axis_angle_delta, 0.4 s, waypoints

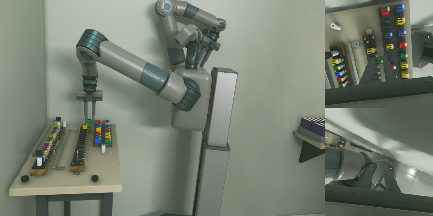R -7 -305 416, 33 -6 -94, -83 -50 -26, 30. L 564 16 92, 2 -10 -99, -96 -28 1, 24. Base. Camera 106 1353 545, 5 -97 -25, -99 -8 9

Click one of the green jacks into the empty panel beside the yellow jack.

right position: 0.1 0.0 0.0; rotation: 0.99 0.07 -0.10 0.1
left position: 2.6 0.5 -3.6; rotation: -0.89 -0.45 0.00 1.7; gripper: 0.0
base: 0.0 0.0 0.0
